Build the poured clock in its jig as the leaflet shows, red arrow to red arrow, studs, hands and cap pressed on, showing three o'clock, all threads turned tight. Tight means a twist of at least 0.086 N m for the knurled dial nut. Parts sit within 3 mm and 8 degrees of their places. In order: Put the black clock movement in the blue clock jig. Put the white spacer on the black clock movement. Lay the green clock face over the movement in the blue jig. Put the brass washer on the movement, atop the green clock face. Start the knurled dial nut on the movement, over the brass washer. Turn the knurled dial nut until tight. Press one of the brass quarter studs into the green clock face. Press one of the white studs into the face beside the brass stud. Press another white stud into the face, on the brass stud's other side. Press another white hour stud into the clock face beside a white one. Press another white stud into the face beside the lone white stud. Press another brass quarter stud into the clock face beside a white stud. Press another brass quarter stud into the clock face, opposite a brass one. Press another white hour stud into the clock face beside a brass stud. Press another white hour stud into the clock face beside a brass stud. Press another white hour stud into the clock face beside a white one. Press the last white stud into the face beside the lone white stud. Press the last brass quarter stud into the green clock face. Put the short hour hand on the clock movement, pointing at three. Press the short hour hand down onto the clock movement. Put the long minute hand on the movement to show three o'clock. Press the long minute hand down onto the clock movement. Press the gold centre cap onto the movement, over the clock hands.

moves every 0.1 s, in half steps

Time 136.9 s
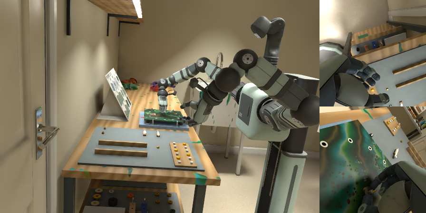C514 R519616651500600500500500400006t514525590i515551591m505537559r492534552e572534656 L527561467440524577485403519025t512479605i518442606m504442606r490442602e611542433

R501498501499588501500t501505499i501495499r500500498e549450512
R502496504499598501500t501506498m501500497r500501498
R503498506500600500500t501507497i501494497
R502498504500602500500t501508497i501492497m500500498r500501498
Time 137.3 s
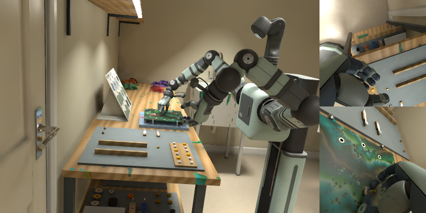C514 R519616651501600500432500427006t514525590i516551592m506537556r492535550e583523657 L527561467440524577485403519025t512479605i518442606m504442606r490442602e611542433

R500498503500602500500
R500498503499602501500t501509496i501491496m500500498r500501498
R502500504501602501500
R503500503501602501500
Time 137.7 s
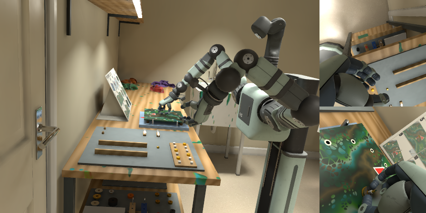C514 R520616652501600500400501495006t514525591i515551592m506537554r492536548e588514652 L527561467440524577485403519025t512479605i518442606m504442606r490442602e611542433

R503500503500602500500i501492496m500501498r500500499e469472439
R501500501499600501500
R501500501499598501500
R501500501499598501500
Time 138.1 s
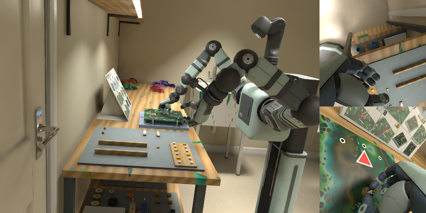C514 R520616652500600500424501565006t514525591i515550592m505538553r492536547e579509636 L527561467440524577485403519025t512479605i518442606m504442606r490442602e611542433

R501498501500600500500
R503498500500590500500
R503500500499570501500
R503500500499544501500
